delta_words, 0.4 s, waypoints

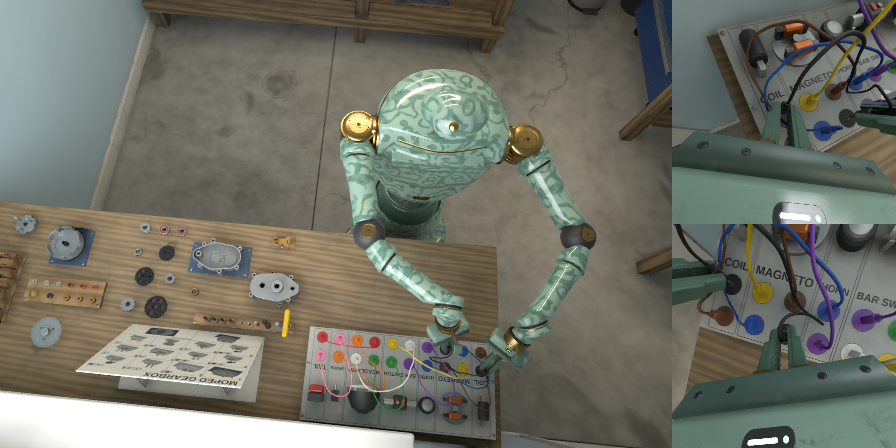R 340 1407 117, 17 89 -43, -92 -1 -38, 11. L 450 1406 57, -45 72 -53, -77 0 64, 11. Base. Camera 1477, 0 94 34, 100 -1 0

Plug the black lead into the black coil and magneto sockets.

R left 1 down 11 tipaway 0 close 10 L down 11 close 11 B500500500
